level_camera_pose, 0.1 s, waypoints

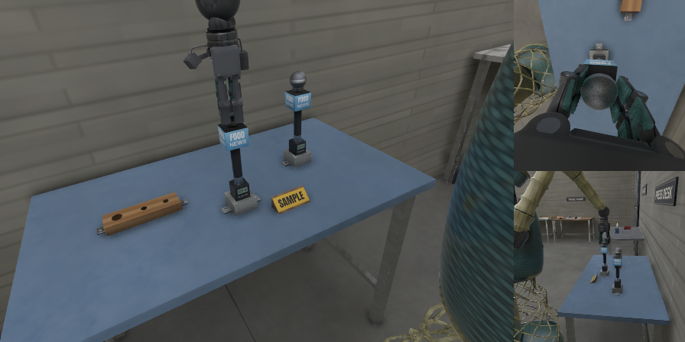R -77 248 667, 0 100 0, -20 0 98, 46. Base. Camera 526, -3 53 85, 100 6 0
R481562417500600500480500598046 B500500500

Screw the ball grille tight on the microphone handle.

R481562417500600501529499596035
